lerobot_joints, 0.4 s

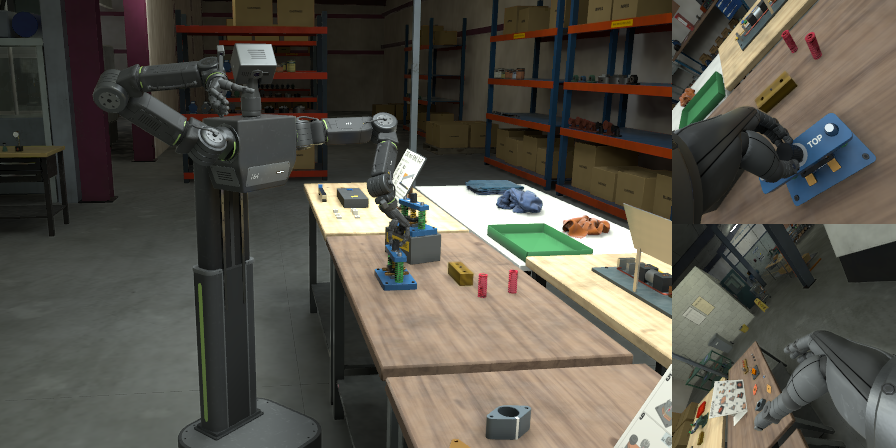R joints 43 131 -1 138 -98 68 -9, 382 -366 642, 96 14 -24, 6 -95 -30, 81, tips 13 -10 103, 18 89 104, 3 90 105, -11 90 102, -24 88 86. L joints 101 55 -133 118 54 -69 123, 442 281 141, -15 -16 -98, -65 -73 22, 21, tips 13 -23 104, 20 -56 105, 5 -56 105, -8 -34 54, -18 -33 49. Torso joints 873. Base. Camera 1628 -1533 714, -61 76 -23, 78 62 0
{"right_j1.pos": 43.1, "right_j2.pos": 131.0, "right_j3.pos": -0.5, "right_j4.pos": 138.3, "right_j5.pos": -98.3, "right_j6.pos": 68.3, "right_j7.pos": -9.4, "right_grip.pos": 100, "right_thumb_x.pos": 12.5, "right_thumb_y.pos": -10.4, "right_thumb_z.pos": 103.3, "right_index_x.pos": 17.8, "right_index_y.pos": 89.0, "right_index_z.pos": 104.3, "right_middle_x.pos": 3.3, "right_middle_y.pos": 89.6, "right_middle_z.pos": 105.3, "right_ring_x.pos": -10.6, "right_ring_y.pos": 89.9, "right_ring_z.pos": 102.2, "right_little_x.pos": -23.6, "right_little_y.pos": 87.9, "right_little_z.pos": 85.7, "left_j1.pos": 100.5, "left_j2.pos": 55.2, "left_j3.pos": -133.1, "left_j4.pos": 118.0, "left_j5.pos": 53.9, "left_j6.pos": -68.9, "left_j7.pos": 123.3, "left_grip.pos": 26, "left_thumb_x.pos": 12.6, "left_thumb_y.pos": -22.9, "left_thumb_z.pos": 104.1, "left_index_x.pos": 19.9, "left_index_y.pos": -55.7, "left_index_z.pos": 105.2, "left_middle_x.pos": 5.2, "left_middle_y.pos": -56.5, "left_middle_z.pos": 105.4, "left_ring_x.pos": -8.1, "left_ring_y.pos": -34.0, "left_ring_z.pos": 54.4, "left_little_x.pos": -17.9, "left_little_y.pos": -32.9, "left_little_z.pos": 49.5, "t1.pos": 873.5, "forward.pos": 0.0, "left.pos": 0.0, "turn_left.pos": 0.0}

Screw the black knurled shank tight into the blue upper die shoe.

{"right_j1.pos": 43.1, "right_j2.pos": 131.0, "right_j3.pos": -0.8, "right_j4.pos": 138.5, "right_j5.pos": -98.6, "right_j6.pos": 68.1, "right_j7.pos": -9.1, "right_grip.pos": 100, "right_thumb_x.pos": 12.5, "right_thumb_y.pos": -10.3, "right_thumb_z.pos": 103.3, "right_index_x.pos": 17.8, "right_index_y.pos": 89.0, "right_index_z.pos": 104.3, "right_middle_x.pos": 3.3, "right_middle_y.pos": 89.6, "right_middle_z.pos": 105.3, "right_ring_x.pos": -10.6, "right_ring_y.pos": 89.9, "right_ring_z.pos": 102.2, "right_little_x.pos": -23.6, "right_little_y.pos": 87.8, "right_little_z.pos": 85.8, "left_j1.pos": 94.1, "left_j2.pos": 68.1, "left_j3.pos": -124.8, "left_j4.pos": 117.3, "left_j5.pos": 52.9, "left_j6.pos": -45.4, "left_j7.pos": 55.9, "left_grip.pos": 6, "left_thumb_x.pos": 14.9, "left_thumb_y.pos": -41.4, "left_thumb_z.pos": 98.2, "left_index_x.pos": 18.8, "left_index_y.pos": -44.4, "left_index_z.pos": 102.0, "left_middle_x.pos": 5.2, "left_middle_y.pos": -44.5, "left_middle_z.pos": 100.2, "left_ring_x.pos": -8.1, "left_ring_y.pos": -34.0, "left_ring_z.pos": 51.2, "left_little_x.pos": -17.0, "left_little_y.pos": -33.9, "left_little_z.pos": 46.4, "t1.pos": 875.1, "forward.pos": 0.0, "left.pos": 0.1, "turn_left.pos": 0.0}
